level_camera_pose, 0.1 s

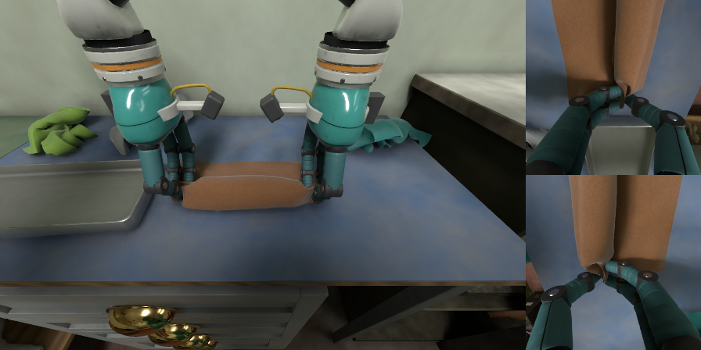R 80 203 201, 0 100 0, -1 0 100, 1, tips 0 -24 144, 12 -4 144, -12 -7 143. L -127 202 207, 0 100 1, 0 1 -100, 0, tips 0 23 144, 12 5 144, -12 5 144. Base. Head 0 43. Camera 1050, 0 68 73, 100 0 0
R520551300500600500499500600001t500500500i500500500m500500500 L468551302500600501500501400000t500500500i500500500m500500500 B500500500 E500500

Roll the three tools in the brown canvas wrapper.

R520551300500600500499500600000t500514495i500491495m500493495 Lt500487496i500508495m500508495
